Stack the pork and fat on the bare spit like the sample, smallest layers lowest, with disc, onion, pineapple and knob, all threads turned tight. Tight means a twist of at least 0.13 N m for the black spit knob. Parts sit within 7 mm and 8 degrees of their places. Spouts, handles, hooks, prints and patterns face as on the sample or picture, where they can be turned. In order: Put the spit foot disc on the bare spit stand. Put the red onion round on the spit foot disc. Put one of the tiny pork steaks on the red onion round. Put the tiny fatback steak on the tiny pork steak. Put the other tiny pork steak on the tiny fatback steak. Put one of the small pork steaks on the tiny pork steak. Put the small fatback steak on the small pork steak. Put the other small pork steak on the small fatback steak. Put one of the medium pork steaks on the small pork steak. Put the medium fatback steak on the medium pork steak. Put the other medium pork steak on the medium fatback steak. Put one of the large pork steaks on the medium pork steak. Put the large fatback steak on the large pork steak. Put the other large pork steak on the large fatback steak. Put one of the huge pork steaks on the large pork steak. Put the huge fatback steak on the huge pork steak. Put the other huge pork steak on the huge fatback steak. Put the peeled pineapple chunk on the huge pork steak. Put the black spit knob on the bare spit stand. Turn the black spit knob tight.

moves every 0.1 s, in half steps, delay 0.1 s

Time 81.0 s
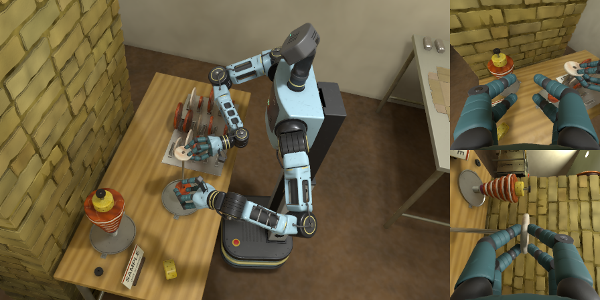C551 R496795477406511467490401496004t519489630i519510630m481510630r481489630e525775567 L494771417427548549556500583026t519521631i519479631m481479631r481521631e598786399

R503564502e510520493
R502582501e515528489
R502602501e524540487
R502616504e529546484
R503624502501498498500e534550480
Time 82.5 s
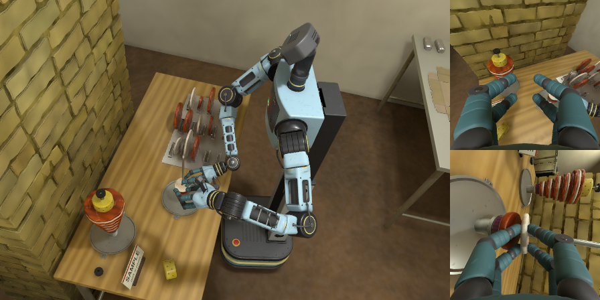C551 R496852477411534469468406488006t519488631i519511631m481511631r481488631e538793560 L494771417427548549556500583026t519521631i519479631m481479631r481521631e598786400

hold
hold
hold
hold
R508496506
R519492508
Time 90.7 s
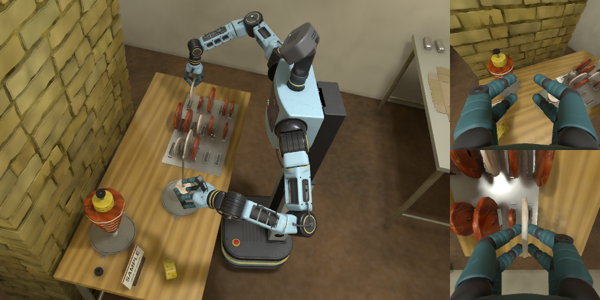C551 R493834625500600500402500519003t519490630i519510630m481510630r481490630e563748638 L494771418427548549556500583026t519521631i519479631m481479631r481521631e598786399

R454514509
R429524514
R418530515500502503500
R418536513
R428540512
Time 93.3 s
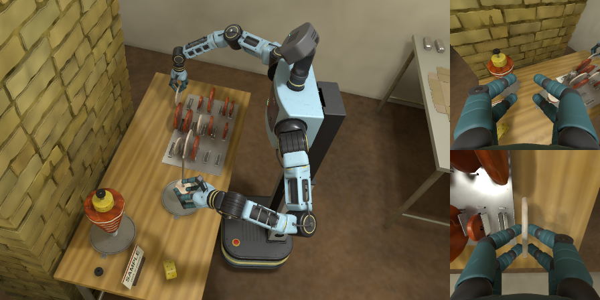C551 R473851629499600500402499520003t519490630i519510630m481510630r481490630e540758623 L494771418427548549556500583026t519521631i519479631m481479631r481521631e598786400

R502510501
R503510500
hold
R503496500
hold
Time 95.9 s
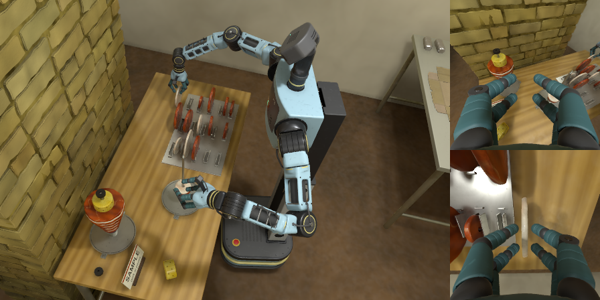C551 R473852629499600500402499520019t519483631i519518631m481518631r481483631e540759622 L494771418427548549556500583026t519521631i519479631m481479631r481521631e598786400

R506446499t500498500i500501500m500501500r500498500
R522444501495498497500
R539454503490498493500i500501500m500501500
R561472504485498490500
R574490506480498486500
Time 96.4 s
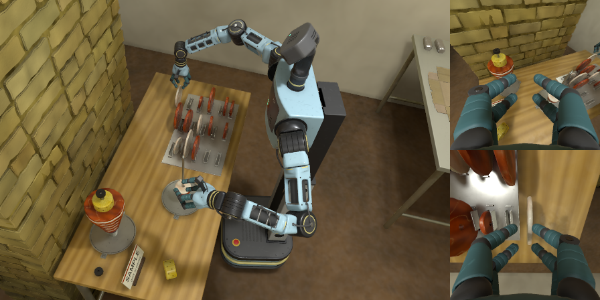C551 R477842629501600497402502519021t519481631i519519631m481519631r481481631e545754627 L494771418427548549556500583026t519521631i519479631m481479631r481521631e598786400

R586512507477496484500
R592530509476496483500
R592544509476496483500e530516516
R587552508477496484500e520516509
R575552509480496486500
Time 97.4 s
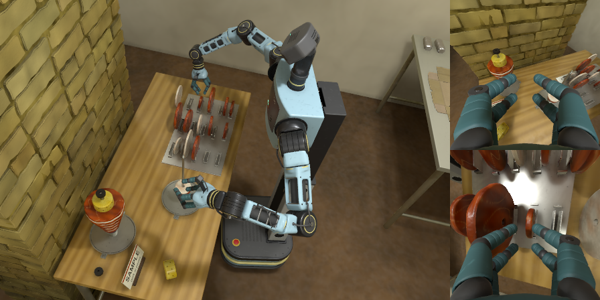C551 R505854631519594472403523512022t519481631i519519631m481519631r481481631e556758634 L494771418427548549556500583026t519521631i519479631m481479631r481521631e598786400

R501498498
hold
hold
hold
R501500498
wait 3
R501504498
R501510496
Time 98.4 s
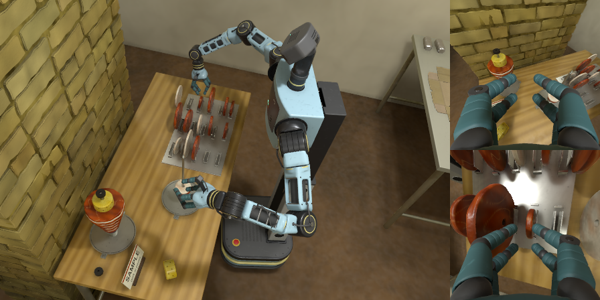C551 R505855631519594472403523512022t519481631i519519631m481519631r481481631e556758634 L494771418427548549556500583026t519521631i519479631m481479631r481521631e598786400

R500524493
R500534490
R500542490
R498542489
R500534490
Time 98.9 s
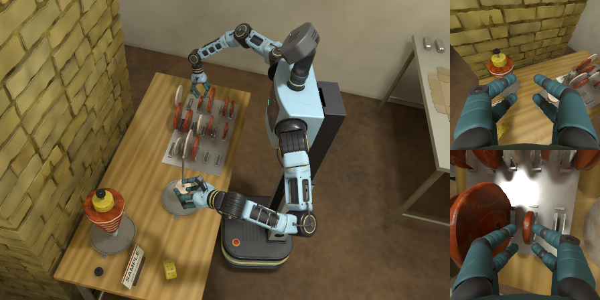C551 R505861629519594472404523512022t519481631i519519631m481519631r481481631e554761632 L494771418427548549556500583026t519521631i519479631m481479631r481521631e598786400

R501524491
R502512497
hold
hold
Rt500505500i500495500m500495500r500506500
hold
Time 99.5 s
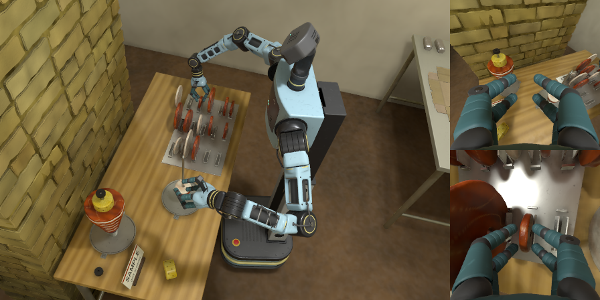C551 R505865628519594472403523512022t519481631i519519631m481519631r481481631e552764630 L494771418427548549556500583026t519521631i519479631m481479631r481521631e598786400

Rt500505500i500495500m500495500r500506500
Rt500505500i500495500m500495500r500506500
Rt500505500i500495500m500495500r500506500
Rt500502499i500496498m500496498r500504498
Rt500504497i500491496m500492496r500508496
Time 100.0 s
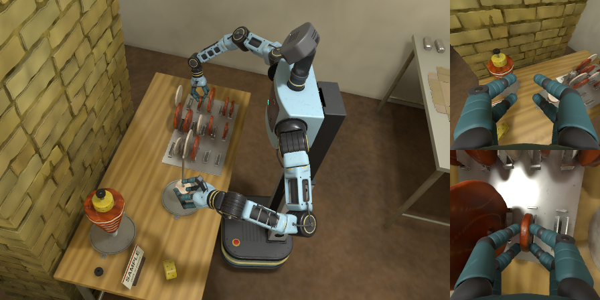C551 R505865628519594472403523512010t519487632i519514632m481514632r481487632e552764630 L494771418427548549556500583026t519521631i519479631m481479631r481521631e598786400

Rt500507496i500487494m500487494r500513494
Rt500508496i500487494m500486494r500513494
R503492500
R503484500499500502500m500487495
R503470500501502508500t500507498
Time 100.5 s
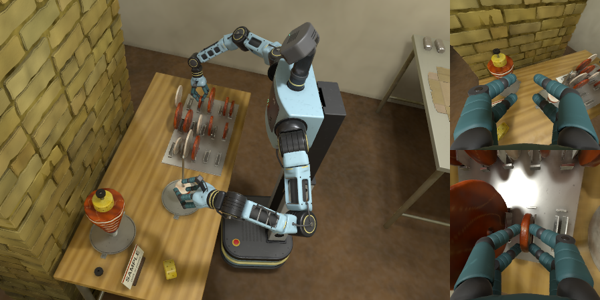C551 R504865628519594472403523512008t519488630i519513631m481513631r481488631e552764630 L494771418427548549556500583026t519521631i519479631m481479631r481521631e598786400

R504456501503504517500
R507440500504506525500
R508432499505508528500
R507434497503506527500
R505444496504506522500
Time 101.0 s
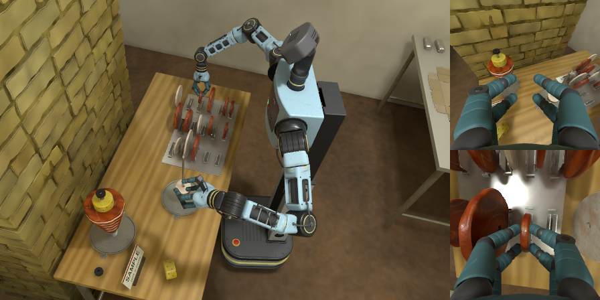C551 R505854628504597475402508516008t519488630i519513631m481513631r481488631e563757637 L494771418427548549556500583026t519521631i519479631m481479631r481521631e598786400

R502464497
R501482498500502507500
hold
hold
hold
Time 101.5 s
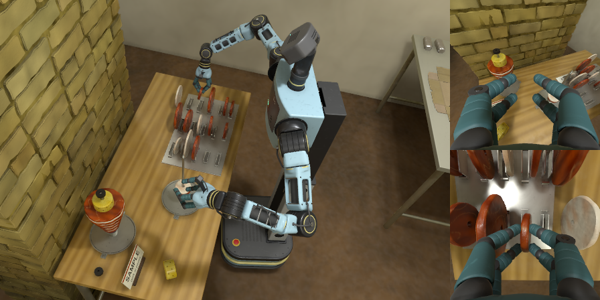C551 R505848628495597476402500518008t519488630i519513631m481513631r481488631e572753641 L493771418427548549556500583026t519521631i519479631m481479631r481521631e598786399

hold
hold
hold
R503500500
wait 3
R501488488498492506500
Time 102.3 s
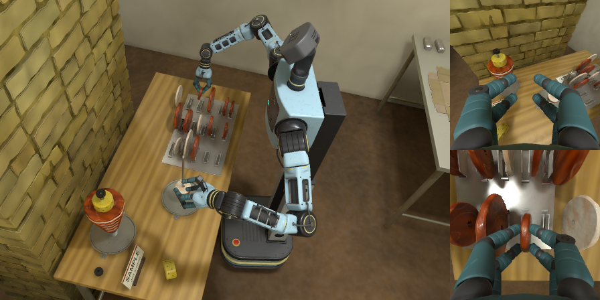C551 R505849628495597475402500518008t519488630i519513631m481513631r481488631e572753641 L494771418427548549556500583026t519521631i519479631m481479631r481521631e598786399

R496480475498480513500
R492468460497468522500
R488460445498460528500
R486450434496452534500
R484444422497444539500
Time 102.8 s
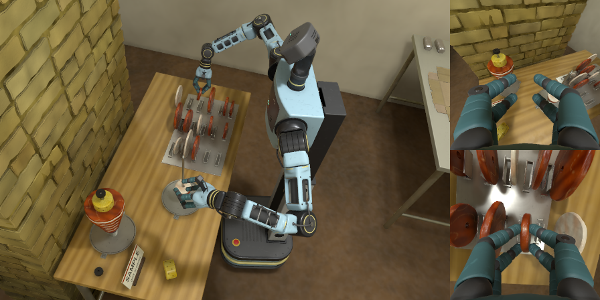C551 R503844622489596473401489503008t519488630i519513631m481513631r481488631e575752641 L494771418427548549556500583026t519521631i519479631m481479631r481521631e598786399

R481438413499438546500
R481436406501436550500
R480434400505434555500
R481432396507434556500
R480430390512434560500
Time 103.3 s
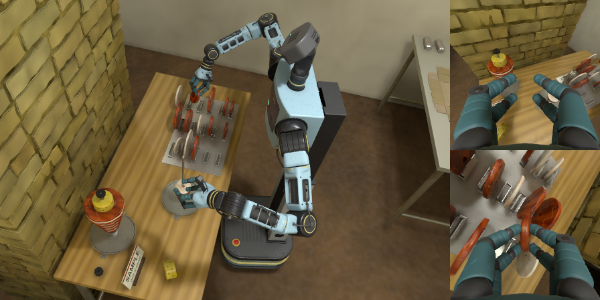C551 R499832604472589465418458460008t519488630i519513631m481513631r481489631e581751642 L494771418427548549556500583026t519521631i519479631m481479631r481521631e598786399

R480430386514436559500
R483432382518438562500m500486494
R484434381521440564500
R485436379523442565500
R488438379525444565500
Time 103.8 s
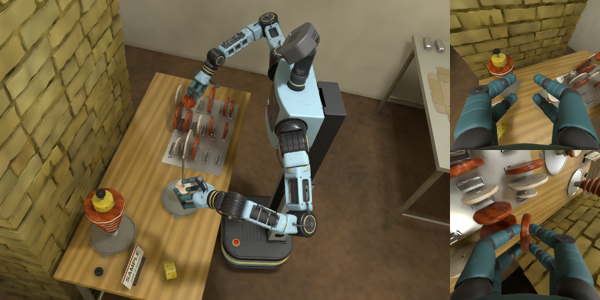C551 R493816576451575456476440423008t519488630i519513631m481513631r481489631e579750642 L494771418427548549556500583026t519521631i519479631m481479631r481521631e598786399

R490442375528448564500e441500490 Le500502500
R493444375530452565500e428500484
R495448376533456568500
R497452376535458569500
R500454375537462568500
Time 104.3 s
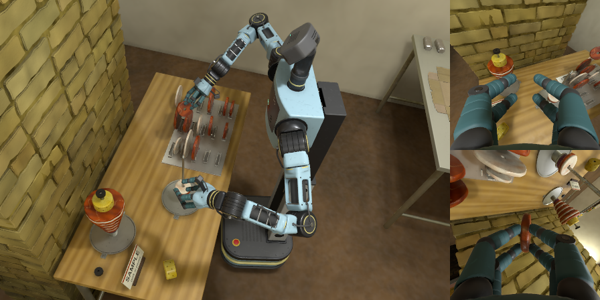C551 R490803549436559450533463413008t519488630i519513631m481513631r481489631e563751638 L494771418427548549556500583026t519521631i519479631m481479631r481521631e597786399

R502456376537466568500
R506460377539470569500e389522429
R508466378542472569500
R510470382545476571500
R513474384548478571500
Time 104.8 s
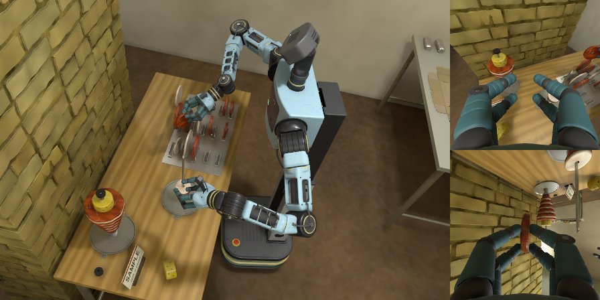C551 R490795525425540447560507420008t519488630i519513631m481513631r481489631e545755627 L494771418427548549556500583026t519521631i519479631m481479631r481521631e598786399

R516478391550482572500
R518482395552486571500e420510370
R519486401554490573500e432504364
R518490405554494573500e445500363
R518496412555498571500e460500366
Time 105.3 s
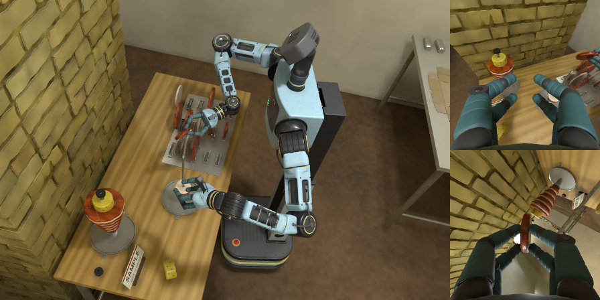C551 R493790498416515448546570446008t519488630i519513631m481513631r481489631e523758595 L494771417427548549556500583026t519521631i519479631m481479631r481521631e598786400

R518500422555500568500e475502372
R517504431553504564500e486500382
R514506442549506562500
R511510454542508552500
R510512465534508541500
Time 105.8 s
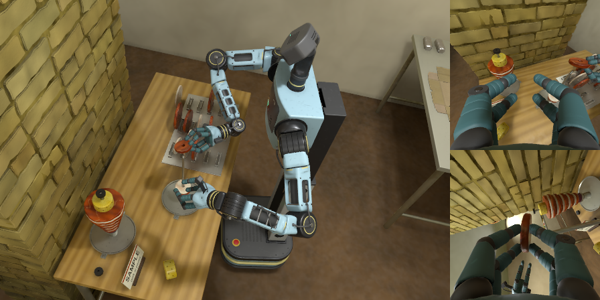C551 R496790483413494451507597477008t519488630i519513631m481513631r481489631e520758574 L494771417427548549556500583026t519521631i519479631m481479631r481521631e598786399

R507512480521506525500
R505512493
hold
hold
hold
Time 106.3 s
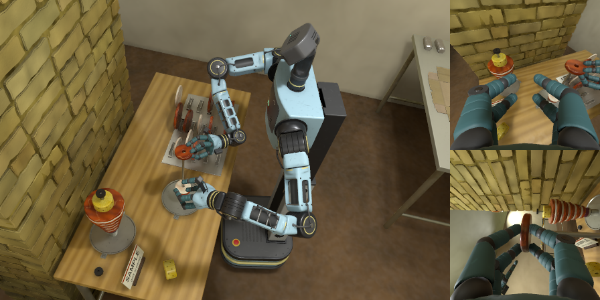C551 R497793478413485453487599493008t519488630i519513631m481513631r481489631e521760565 L494771417427548549556500583026t519521631i519479631m481479631r481521631e598786399

hold
hold
hold
R502498504t500506498m500485493r500511496
R501498506
hold
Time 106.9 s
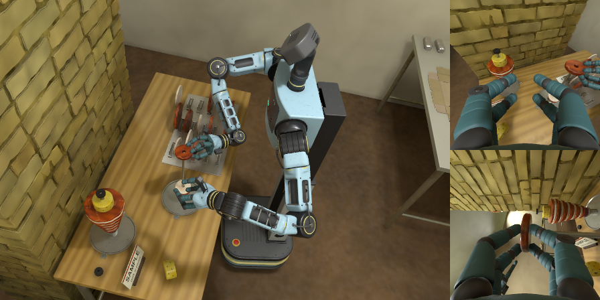C551 R497793479413486452488599492008t519488631i519513631m481512631r481488631e521760565 L494771417427548549556500583026t519521631i519479631m481479631r481521631e598786400

hold
hold
R505492503487498494500
R507488505473498483500
R508482506458496473500
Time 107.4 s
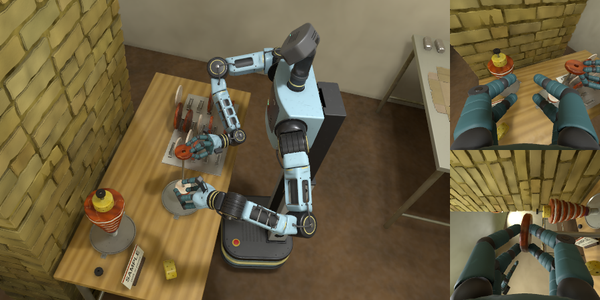C551 R497792479413486453492599486008t519488631i519512631m481512631r481488631e521761566 L494771417427548549556500583026t519521631i519479631m481479631r481521631e598786400

R510478507447496465500e501520526
R511474505436496459500e504528525
R509472504429496455500e507532525
R510474500425496454500e509538521
R510474500425498454500
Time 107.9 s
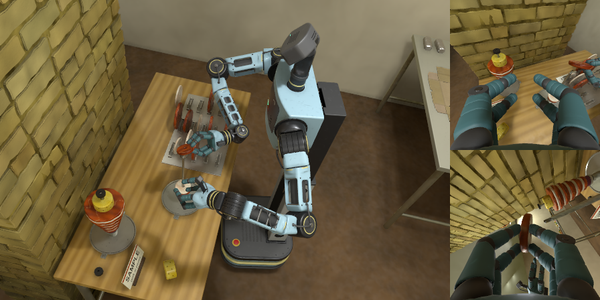C551 R498788479411492455518584448008t519488631i519512631m481512631r481488631e521765571 L494771417427548549556500583026t519521631i519479631m481479631r481521631e598786399

R511478498424498456500
R510480497424500456500
R508486496422500455500
R506490495422502455500e523550499
R505496496422504457500e525550496
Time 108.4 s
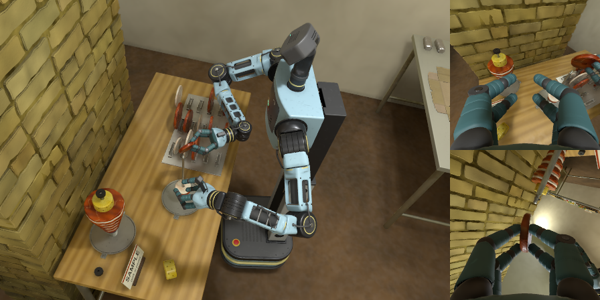C551 R500784478409498458540532414008t519488631i519512631m481512631r481488631e525776574 L494771417427548549556500583026t519521631i519479631m481479631r481521631e598786399

R503500495422506457500
R502506497422506457500
R501510496421506456500
R498512499421508459500e535548493
R498512499421510459500m500486494r500513495e536546491
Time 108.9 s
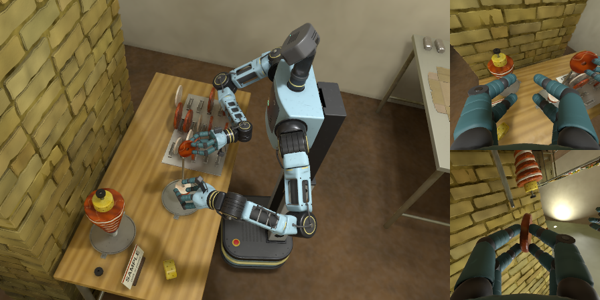C551 R500785477408505461535466413008t519488631i519512631m481512631r481488631e531787573 L494771417427548549556500583026t519521631i519479631m481479631r481521631e598786399

R497514500421512459500e539544491
R496514502420512461500e541544490
R495514504420514461500e543542491
R497512505420514461500e544540490
R497510505423514463500e543538488
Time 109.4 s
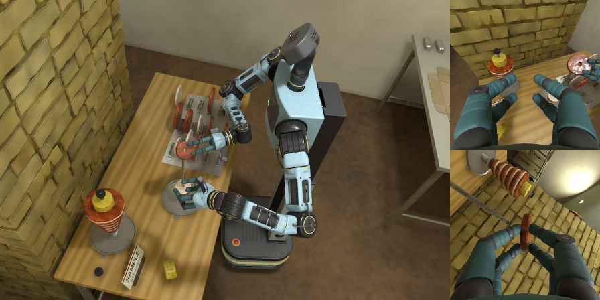C551 R498789477407513465506412452008t519488631i519512631m481512631r481488631e542799570 L494771417427548549556500583026t519521631i519479631m481479631r481521631e598786399

R498512506428514466500e541534487
R498512506441514473500e535526488
R499512504452512478500
R500512503470508486500
R500512503
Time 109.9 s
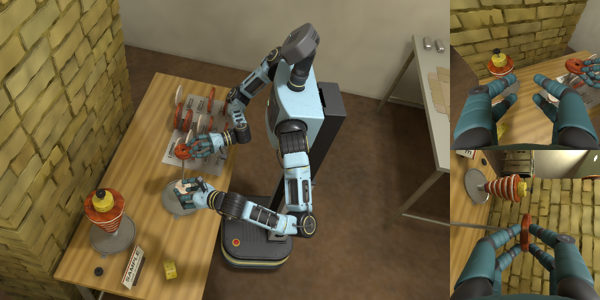C551 R497792477407517467485402491008t519488631i519512631m481512631r481488631e548804569 L494771417427548549556500583026t519521631i519479631m481479631r481521631e598786399

hold
hold
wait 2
R504500501500500503500
R506502502501500506500
R506506502
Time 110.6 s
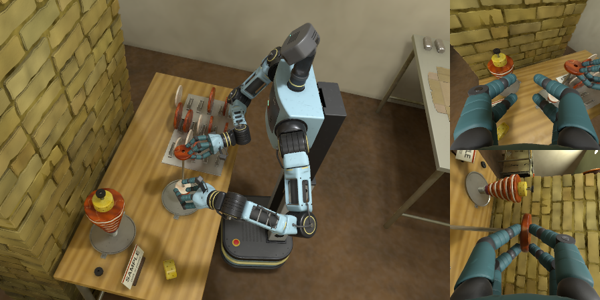C551 R497793477407517468483402495008t519488631i519512631m481512631r481488631e550805569 L494771417427548549556500583026t519521631i519479631m481479631r481521631e598786399

R503510502
R502512501
R502514501
R503514502
R503512502
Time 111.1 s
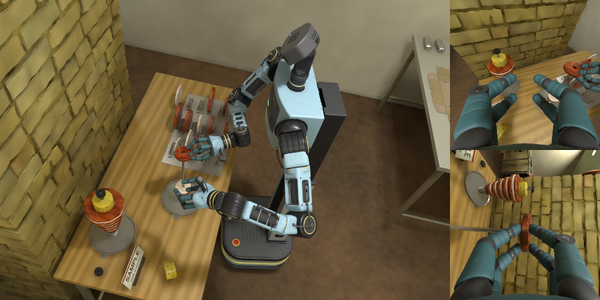C551 R497795477407516468485401494008t519488631i519512631m481512631r481488631e551805569 L494771417427548549556500583026t519521631i519479631m481479631r481521631e598786399

R503510502
R502508504
R502506504
hold
hold
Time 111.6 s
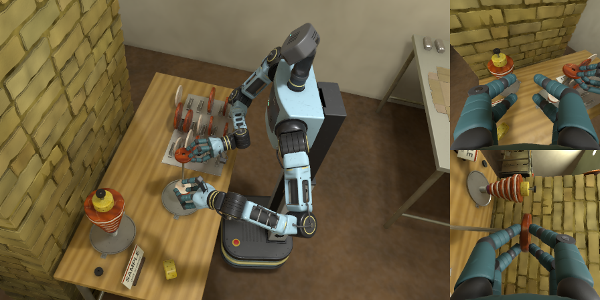C551 R497798477407516468485401494008t519488631i519512631m481512631r481488631e551806570 L494771417427548549556500583026t519521631i519479631m481479631r481521631e598786399

hold
R502498501499500502500
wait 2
R503500502
R503508502
R503518502
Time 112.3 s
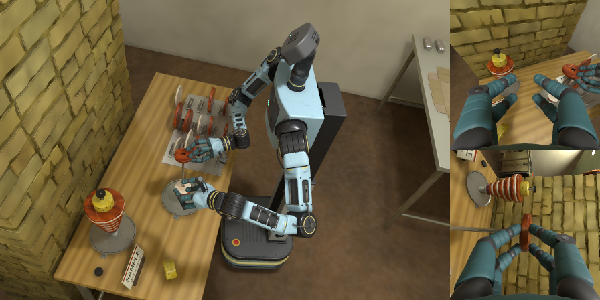C551 R497798477407515468486401495008t519488631i519512631m481512631r481488631e551806570 L494771417427548549556500583026t519521631i519479631m481479631r481521631e598786399

R500540503
R500564503e509506509
R502592504e511508508
R503608502e515510506
R503620502e520510499
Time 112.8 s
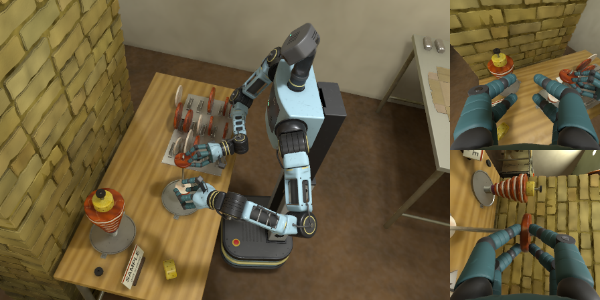C551 R497808477406515468486401495008t519488631i519512631m481512631r481488631e553807571 L494771417427548549556500583026t519521631i519479631m481479631r481521631e598786399

R503624502501498496500e520510492
R503624502503498490500e519508487
R502618504506500482500e516508484
R502606504509500474500e513506482
R500588503512500469500e507502483
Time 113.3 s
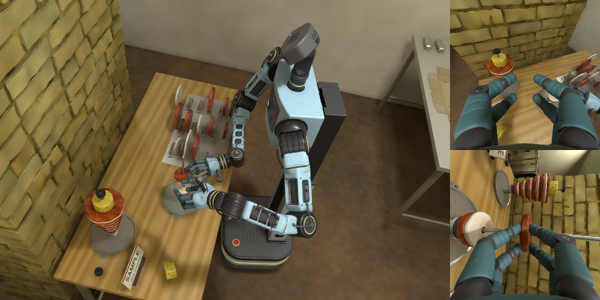C551 R497838477408521468480402493008t519488631i519512631m481512631r481488631e558810569 L494771417427548549556500583026t519521631i519479631m481479631r481521631e598786399

R502562501510500473500
R502540501508500479500t500505499i500491497m500490496r500510496
R503520502504500488500t500502500i500497499m500497499r500503499
Rt500499500i500501500m500501500r500499500
Rt500497500i500503500m500503500r500497500
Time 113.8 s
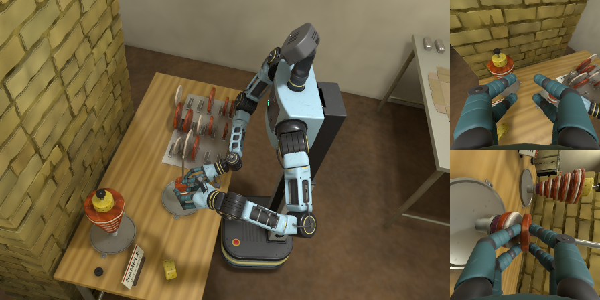C551 R497849477412537470465407487009t519488631i519513631m481513631r481488631e558810567 L494771417427548549556500583026t519521631i519479631m481479631r481521631e598786399

R502498501t500496500i500504500m500504500r500496500
hold
Ri500501500m500502500
Rt500498500r500498500
hold
Rr500498500
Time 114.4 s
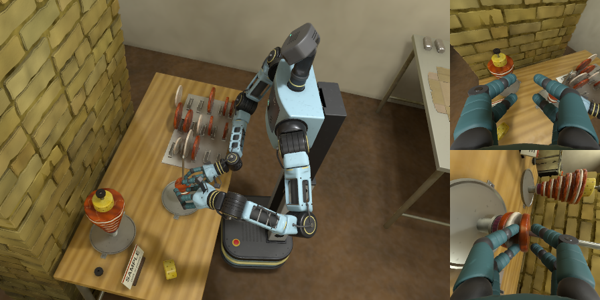C551 R497849477412538470464407487017t519484631i519517631m481517631r481484631e558810567 L494771417427548549556500583026t519521631i519479631m481479631r481521631e598786399

Rt500498499r500498500
hold
Rt500498500
Rr500498501
Rt500498501r500497501
R508496506
R516494509
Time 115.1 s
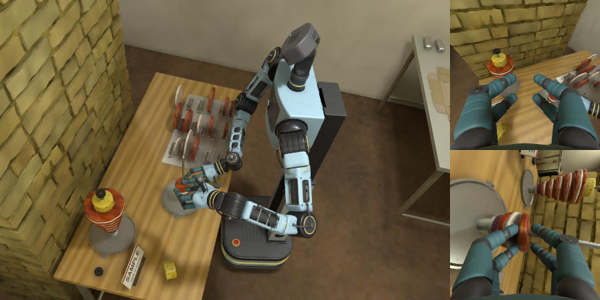C551 R497849477412538470464407487018t519483630i519517631m481517631r481483631e559810567 L494771417427548549556500583026t519521631i519479631m481479631r481521631e598786399

R534486514
R548478519501500498500i500501499
R557476530502502494500t500501500r500501500
R559478542504506488500i500501500r500500499
R555482554506510482500m500501500e519508538
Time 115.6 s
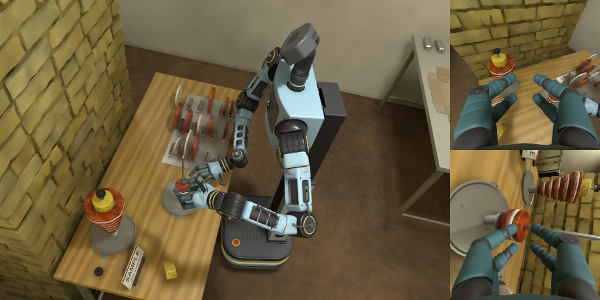C551 R504847480413539470463408487019t519481631i519517630m481517631r481481632e561811571 L494771417427548549556500583026t519521631i519479631m481479631r481521631e598786399

R554486563509514477500e521508537
R551490573512518472500i500501500e521506537
R550494582513520468500t500499500
R547498590515522464500r500501500
R545500596517524463500
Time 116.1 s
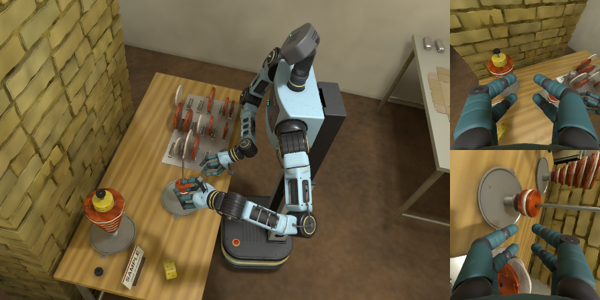C551 R515844494419556481446417485020t519482631i519518631m481518631r481481631e566813580 L494771417427548549556500583026t519521631i519479631m481479631r481521631e597786399

R542502601517524463500
R541504605517526463500e522500538
R539508608518526461500e521496539
R537508610518526461500e519496538
R535510610518526461500e522494538
